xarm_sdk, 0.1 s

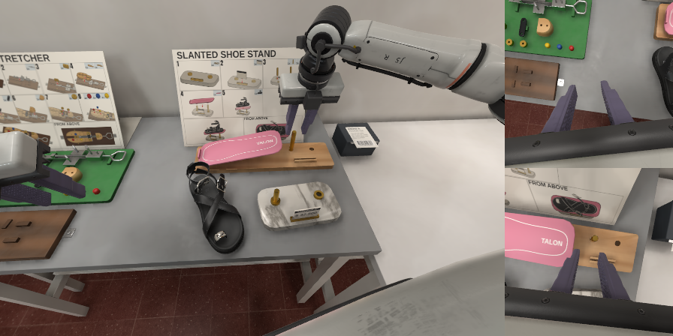R 552 -287 135, 25 -6 -97, -25 -97 0, 34. L 458 240 180, 38 0 -93, 0 -100 0, 45. Head -18 48. Camera 145 -24 492, 64 -21 -74, -31 -95 0
right.set_servo_cartesian([552.0, -286.6, 135.4, -179.9, -14.9, -14.7])
right.set_gripper_position(226)
left.set_servo_cartesian([458.4, 239.9, 179.6, -180.0, -22.1, 0.0])
left.set_gripper_position(297)
head.move(-18.1, 48.0)

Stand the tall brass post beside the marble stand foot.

right.set_servo_cartesian([570.2, -299.8, 138.2, -179.9, -15.1, -15.4])
left.set_servo_cartesian([458.3, 239.6, 179.2, -180.0, -22.1, 0.0])
